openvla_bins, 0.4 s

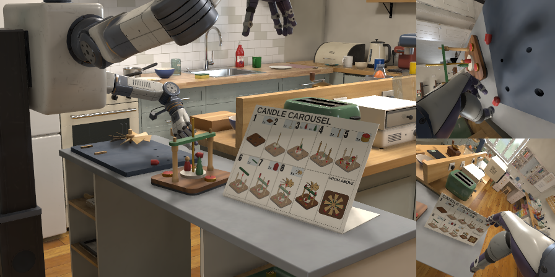R 137 -263 1371, 0 97 23, 80 -14 59, 96, tips 15 -12 123, 21 106 124, 4 106 125, -13 107 122, -28 104 102. L -54 25 2072, 65 74 19, 18 -39 90, 20, tips 15 -22 124, 15 -71 125, 6 -43 74, -10 -40 66, -22 -39 60. Base. Camera 563, 0 -97 -23

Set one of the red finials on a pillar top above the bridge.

128 128 128 128 128 128 255 128 128 128 128 128 128 128 128 128 128 128 128 128 128 128 130 132 129 128 128 128 54 128 128 128 128 128 128 128 128 128 128 128 128 128 128 128 128 128 128
